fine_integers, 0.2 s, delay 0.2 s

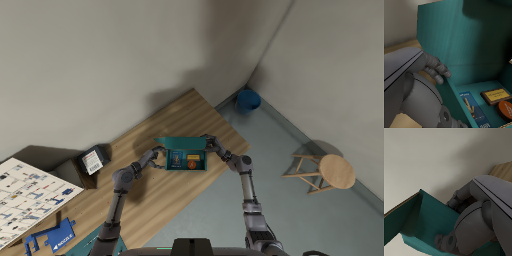R 401 -46 153, 1 100 9, 100 -1 1, 26, tips 15 25 124, 22 67 125, 5 66 125, -11 40 63, -27 38 57. L 331 159 76, -2 -75 -66, -99 9 -7, 77, tips 15 -1 125, 25 -94 126, 5 -92 125, -11 -40 66, -27 -38 59. Base. Head 0 69. Camera 216 0 851, 36 0 -93, 0 -100 0
40059,-4558,15310,-11506,-11436,-12613,2623,1535,2520,12362,2224,6669,12483,500,6617,12471,-1138,4026,6317,-2711,3773,5729,33105,15881,7606,16214,-18290,8084,7739,1491,-106,12465,2485,-9449,12573,500,-9242,12515,-1133,-4037,6586,-2707,-3772,5920,0,0,0,10,12015

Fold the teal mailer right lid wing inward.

40337,-4337,15305,-11519,-11431,-12613,946,1542,2914,12283,2236,6504,12429,500,6406,12354,-1132,4029,6361,-2708,3775,5769,32963,15906,7100,16307,-18179,7782,7643,1556,-114,12470,2484,-9197,12576,500,-9205,12516,-1154,-4031,6528,-2709,-3771,5928,12,7,1,-1,12014
